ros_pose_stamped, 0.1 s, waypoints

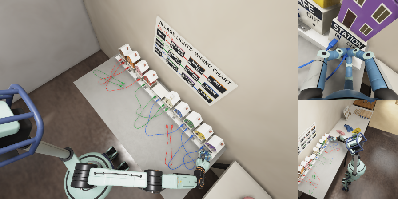R 657 -450 61, 88 16 -45, 18 -98 0, 5, tips 0 -13 144, 4 3 142, -11 9 145. Base. Camera 270 -131 1247, 27 23 -93, 74 -67 5
pose: {position: {x: 0.6566, y: -0.4504, z: 0.0611}, orientation: {x: -0.847, y: -0.075, z: -0.524, w: 0.046}}
gripper: {position: 0.0052}
thumb: {thumb_x: 0.0000, thumb_y: -0.0128, thumb_z: 0.1440}
index: {index_x: 0.0039, index_y: 0.0026, index_z: 0.1422}
middle: {middle_x: -0.0109, middle_y: 0.0093, middle_z: 0.1453}
base: {forward: 0.0000, left: 0.0000, turn_left: 0.000}

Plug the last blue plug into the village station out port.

pose: {position: {x: 0.6553, y: -0.4519, z: 0.0631}, orientation: {x: -0.846, y: -0.075, z: -0.526, w: 0.046}}
gripper: {position: 0.0272}
thumb: {thumb_x: 0.0000, thumb_y: -0.0251, thumb_z: 0.1455}
index: {index_x: 0.0194, index_y: 0.0110, index_z: 0.1450}
middle: {middle_x: -0.0206, middle_y: 0.0130, middle_z: 0.1458}
base: {forward: -0.0004, left: -0.0002, turn_left: 0.000}
